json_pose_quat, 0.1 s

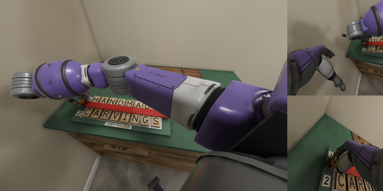R 610 -10 55, 0 1 -100, 47 -88 -1, 19, tips 11 29 124, 24 62 126, 6 62 125, -10 42 57. L 444 221 247, 0 0 -100, -100 0 0, 96, tips 15 12 123, 21 -106 124, 4 -106 125, -13 -107 122. Base. Head -40 47. Camera 152 -51 447, 52 -44 -73, -64 -76 0
{"right": {"position": [0.610, -0.010, 0.055], "rotation": [0.004, -0.970, -0.243, -0.001], "gripper": 0.019, "thumb": [0.011, 0.029, 0.124], "index": [0.024, 0.062, 0.126], "middle": [0.006, 0.062, 0.125], "ring": [-0.010, 0.042, 0.057]}, "left": {"position": [0.444, 0.221, 0.247], "rotation": [0.000, 0.707, -0.707, -0.001], "gripper": 0.096, "thumb": [0.015, 0.012, 0.123], "index": [0.021, -0.106, 0.124], "middle": [0.004, -0.106, 0.125], "ring": [-0.013, -0.107, 0.122]}, "base": [0.000, 0.000, 0.000], "head": [-0.701, 0.822]}

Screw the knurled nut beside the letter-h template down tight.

{"right": {"position": [0.609, -0.009, 0.055], "rotation": [0.002, -0.983, -0.186, 0.002], "gripper": 0.004, "thumb": [0.017, 0.047, 0.119], "index": [0.023, 0.054, 0.123], "middle": [0.006, 0.054, 0.122], "ring": [-0.010, 0.042, 0.056]}, "left": {"position": [0.445, 0.222, 0.247], "rotation": [0.001, 0.707, -0.707, -0.001]}}
